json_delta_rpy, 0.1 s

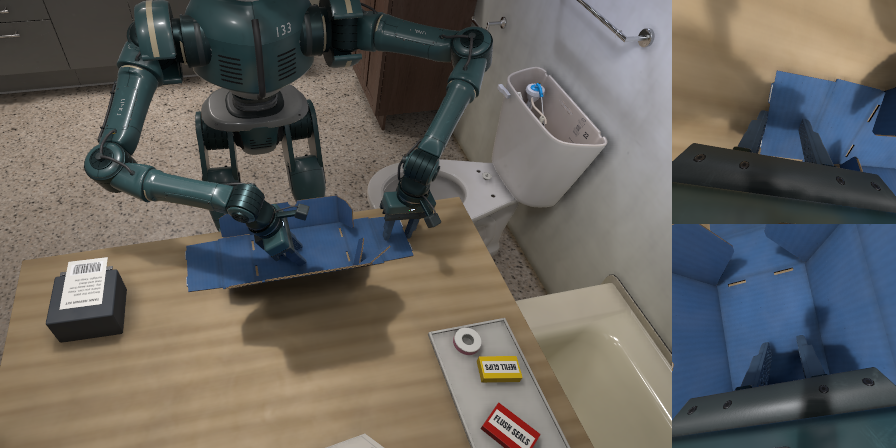R 479 20 18, 1 48 -88, 100 -1 1, 36. L 468 260 15, 0 -11 -99, -1 -99 11, 44. Base. Camera 1167 -99 924, -63 19 -75, 24 97 4

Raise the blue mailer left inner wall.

{"right": {"grip": 0.33}, "left": {"grip": 0.36}}
